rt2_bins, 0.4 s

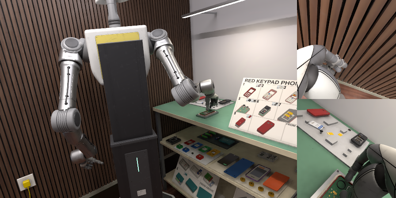R 106 -575 889, 17 3 -99, 57 -82 7, 9, tips 17 33 122, 18 69 124, 7 47 80, -11 44 71. L 168 250 623, 36 -67 -65, -63 -69 36, 104, tips 9 10 133, 25 -112 135, 6 -113 135, -11 -113 131. Base. Camera -1014 68 1319, 95 -18 -25, -22 -97 -11

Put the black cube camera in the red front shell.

0 131 128 131 128 128 132 234 128 128 128 128 128 128 128 128 128 128 128 128 128 128 128 128 128 128 0 128 128 128 128 128 128 128 128 128 128 128 128 128 128 128
